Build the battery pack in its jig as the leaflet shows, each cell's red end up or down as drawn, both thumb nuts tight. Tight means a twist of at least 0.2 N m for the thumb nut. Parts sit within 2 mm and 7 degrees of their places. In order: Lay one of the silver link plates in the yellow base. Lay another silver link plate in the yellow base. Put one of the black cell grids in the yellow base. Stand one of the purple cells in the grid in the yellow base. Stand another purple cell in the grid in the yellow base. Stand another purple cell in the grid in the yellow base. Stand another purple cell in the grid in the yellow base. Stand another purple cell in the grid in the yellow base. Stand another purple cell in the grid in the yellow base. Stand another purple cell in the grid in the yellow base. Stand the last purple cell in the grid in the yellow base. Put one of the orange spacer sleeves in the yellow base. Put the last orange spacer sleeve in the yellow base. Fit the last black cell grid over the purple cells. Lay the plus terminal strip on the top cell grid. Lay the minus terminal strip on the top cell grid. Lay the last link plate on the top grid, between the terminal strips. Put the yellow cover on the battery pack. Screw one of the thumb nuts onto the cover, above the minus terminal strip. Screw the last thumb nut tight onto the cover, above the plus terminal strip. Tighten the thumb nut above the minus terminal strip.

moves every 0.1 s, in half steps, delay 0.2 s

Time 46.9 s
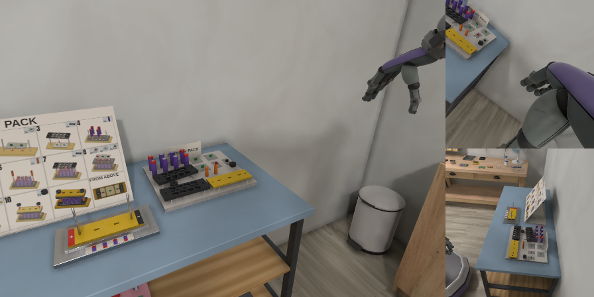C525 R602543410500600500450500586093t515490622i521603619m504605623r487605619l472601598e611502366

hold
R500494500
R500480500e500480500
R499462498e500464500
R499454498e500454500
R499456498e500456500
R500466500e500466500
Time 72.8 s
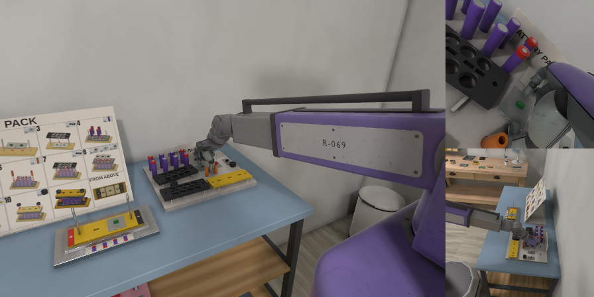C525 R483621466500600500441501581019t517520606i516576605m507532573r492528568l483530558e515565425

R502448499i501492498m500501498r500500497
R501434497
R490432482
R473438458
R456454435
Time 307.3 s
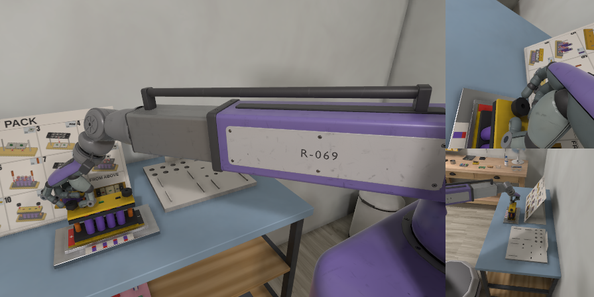C525 R413598377502600501403502476016t517523605i517572606m507536586r492531577l482532569e461545375

R499498498496378500500
R499498498496380500500
R499496498496414500500
R500496500497458499500
hold
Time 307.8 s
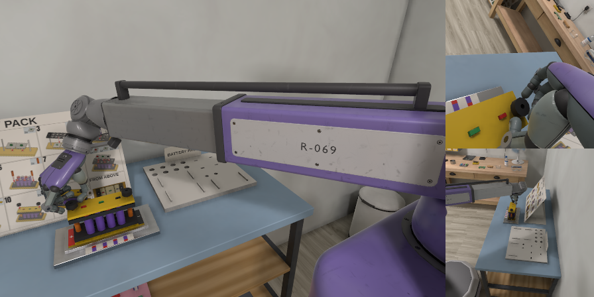C525 R413598377499600500468500405016t517523605i517572606m507536586r492531578l481532570e441546392

hold
R502496499499502498500t500501499i500499499
Rt500504499i500495499
R502496499500502500500t500505500
R503498501500504500500i500495500
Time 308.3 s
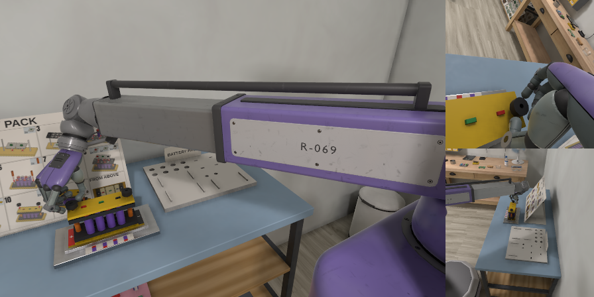C525 R413598377501600500472500404015t517524604i517571605m507536586r492531578l481532570e439546393

R503498501500516500500t500503500i500496500
R503498501500532500500i500496500
R504498500501566502500i500501500
R505498502503596501500t501501498i501496498m500499499r500500499l501500499
R507498501501612502500t501506497i501492496m500498496r500499496l502499496
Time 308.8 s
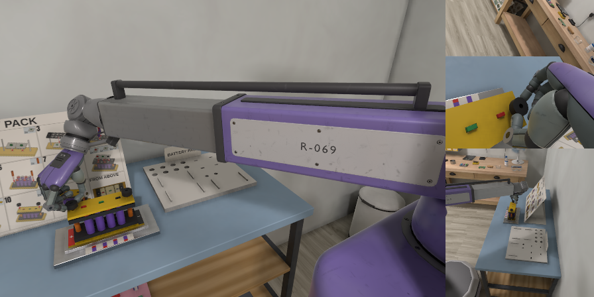C525 R412598377501600500449500414008t517528604i518566605m507536586r492531578l481532570e445546391

R506498499501616502500t501509496i502488494
R507498501501616502500i502490495m500498496r500499496l502499496
R506498499503616501500t502511497i502489495m500498496r500499496l501499496
R506498499503612501500m500498496r500499496l501499496
R505498497503612501500m500499496r500499496l501499496
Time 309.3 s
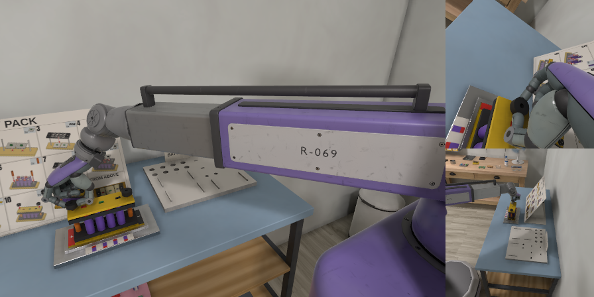C525 R414598377502600499400502508004t517530603i518564604m507533581r492530573l483531564e463545371

R505498497504612503500i502488494m500499496r500499496l501500496
R504498495505614502500m500499496r500499496
R504498495504616500500m500499496r500499496l500500498
R503498496504616500500m500499496r500499496l500500498
R503498496504618498500
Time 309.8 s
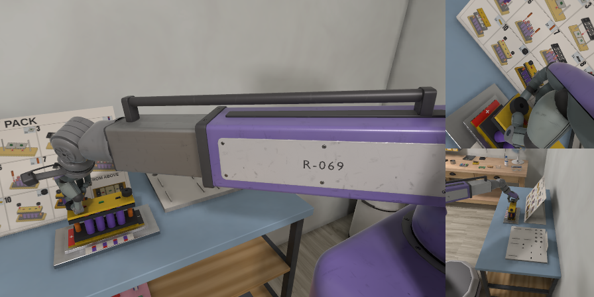C525 R414598377500600498445502584003t517530604i518564605m507532575r492529568l484530559e457545350

R503498496504618498500t501510495m500500497r500500496l500501499
R502500495504616498500
R500498496502614499500
R501498497501588497500m500501498r500501498l501500500
R501498497501560497500
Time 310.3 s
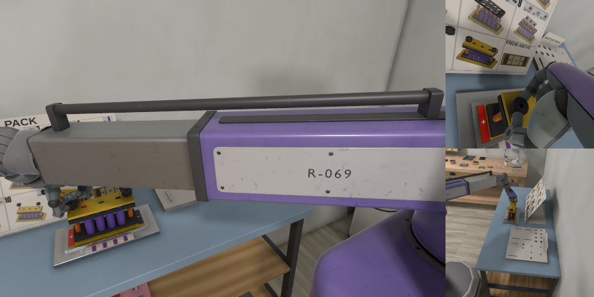C525 R414598376499600500544501590003t517530604i518564605m507532571r492528565l483531557e431545345

R502498499501542497500
R502498499499538498500t501506497i502491496r499500498
R502498499499538498500t500503498i501494497
R502498499499538498500
R502498499502524499500
